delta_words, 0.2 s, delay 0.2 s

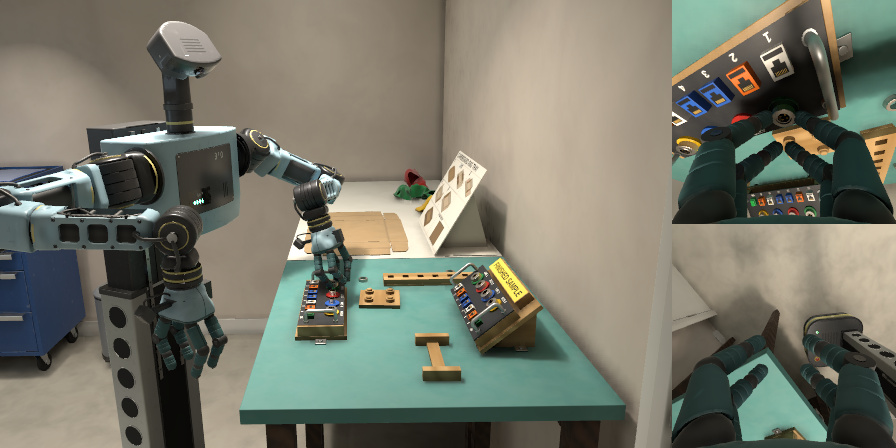R -247 450 843, 0 100 0, -85 0 53, 38, tips 18 -27 131, 19 27 131, -19 26 131, -19 -26 131. L -6 503 1340, 29 94 -15, 46 0 89, 19, tips 19 17 130, 19 -18 130, -19 -9 128, -19 9 128. Base. Camera 561, -1 26 97, 100 3 0

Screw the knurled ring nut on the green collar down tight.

R right 0 open 1t500500500i500501500m500500500r500500500 L left 13 near 8 cw 58 close 16t500486495i500523491m500511494r500489494 B500500500
